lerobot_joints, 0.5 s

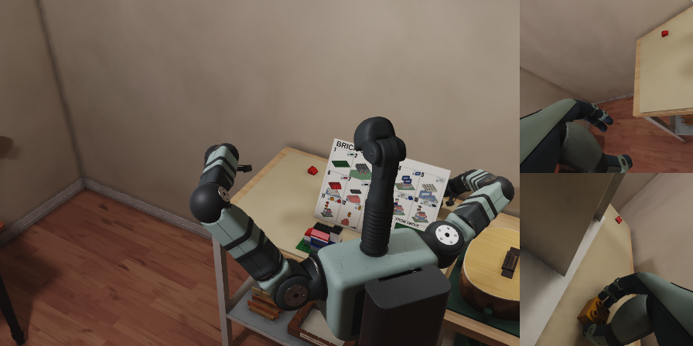R joints 109 68 33 64 12 -33 -94, 525 -523 30, 6 2 -100, 91 42 6, 34, tips 13 16 105, 20 63 106, 5 61 105, -8 34 55. L joints 167 35 24 106 41 -22 -33, 512 271 332, 0 1 -100, -100 8 0, 45, tips 13 -11 104, 20 -68 105, 5 -68 105, -8 -34 55. Torso joints 701. Base. Camera -801 549 1335, 78 -24 -58, -31 -95 -2
{"right_j1.pos": 108.8, "right_j2.pos": 68.3, "right_j3.pos": 33.4, "right_j4.pos": 63.8, "right_j5.pos": 11.8, "right_j6.pos": -33.4, "right_j7.pos": -94.1, "right_grip.pos": 42, "right_thumb_x.pos": 13.0, "right_thumb_y.pos": 15.7, "right_thumb_z.pos": 104.6, "right_index_x.pos": 19.6, "right_index_y.pos": 62.8, "right_index_z.pos": 105.6, "right_middle_x.pos": 5.0, "right_middle_y.pos": 61.3, "right_middle_z.pos": 105.4, "right_ring_x.pos": -8.0, "right_ring_y.pos": 33.7, "right_ring_z.pos": 55.3, "left_j1.pos": 167.3, "left_j2.pos": 35.1, "left_j3.pos": 23.5, "left_j4.pos": 106.0, "left_j5.pos": 41.2, "left_j6.pos": -22.0, "left_j7.pos": -32.6, "left_grip.pos": 56, "left_thumb_x.pos": 12.8, "left_thumb_y.pos": -10.7, "left_thumb_z.pos": 104.2, "left_index_x.pos": 19.8, "left_index_y.pos": -67.9, "left_index_z.pos": 105.2, "left_middle_x.pos": 4.8, "left_middle_y.pos": -68.2, "left_middle_z.pos": 105.3, "left_ring_x.pos": -8.3, "left_ring_y.pos": -33.5, "left_ring_z.pos": 55.4, "t1.pos": 701.5, "forward.pos": 0.0, "left.pos": 0.0, "turn_left.pos": 0.0}

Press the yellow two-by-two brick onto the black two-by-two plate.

{"right_j1.pos": 113.1, "right_j2.pos": 68.6, "right_j3.pos": 31.7, "right_j4.pos": 63.7, "right_j5.pos": 14.6, "right_j6.pos": -34.9, "right_j7.pos": -95.1, "right_grip.pos": 16, "right_thumb_x.pos": 13.0, "right_thumb_y.pos": 29.8, "right_thumb_z.pos": 101.9, "right_index_x.pos": 19.8, "right_index_y.pos": 52.5, "right_index_z.pos": 103.9, "right_middle_x.pos": 5.0, "right_middle_y.pos": 53.2, "right_middle_z.pos": 103.9, "right_ring_x.pos": -8.0, "right_ring_y.pos": 33.7, "right_ring_z.pos": 54.3, "left_j1.pos": 167.3, "left_j2.pos": 35.1, "left_j3.pos": 23.5, "left_j4.pos": 106.0, "left_j5.pos": 41.2, "left_j6.pos": -22.0, "left_j7.pos": -32.6, "left_grip.pos": 56, "left_thumb_x.pos": 13.0, "left_thumb_y.pos": -9.9, "left_thumb_z.pos": 104.2, "left_index_x.pos": 19.7, "left_index_y.pos": -68.4, "left_index_z.pos": 105.2, "left_middle_x.pos": 4.8, "left_middle_y.pos": -68.3, "left_middle_z.pos": 105.2, "left_ring_x.pos": -8.3, "left_ring_y.pos": -33.5, "left_ring_z.pos": 55.5, "t1.pos": 701.5, "forward.pos": 0.0, "left.pos": 0.0, "turn_left.pos": 0.0}
